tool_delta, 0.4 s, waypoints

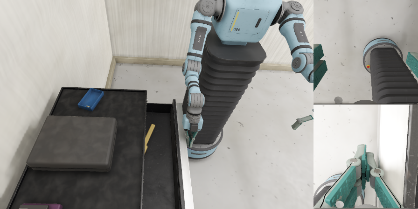R 206 804 445, 2 94 -35, -100 1 -1, 0. L 686 639 436, 0 100 0, -100 0 0, 120. Camera 1714, 5 76 64, 100 -6 0

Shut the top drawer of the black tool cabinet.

R501590500499500500500 L500500500500500500500
